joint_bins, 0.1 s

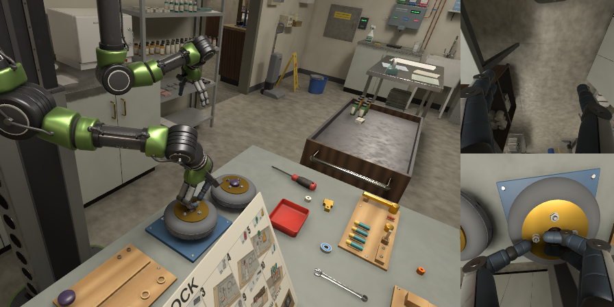R joints -32 14 73 34 -64 119, 493 98 76, 1 0 -100, -12 -99 -1, 16, tips 0 -17 129, 12 16 131, -12 16 130. L joints 63 -8 118 -43 -111 -86, 167 551 193, 4 13 -99, -98 17 -1, 126, tips 0 75 145, 12 -74 147, -12 -74 147. Torso joints 845. Base. Camera 837 -486 648, -35 79 -50, 88 46 12

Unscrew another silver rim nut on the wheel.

128 128 128 128 128 128 15 128 128 128 128 128 128 128 128 128 128 128 128 128 128 128 255 128 128 128 128 128 128 128 128 128 128 128 128 128
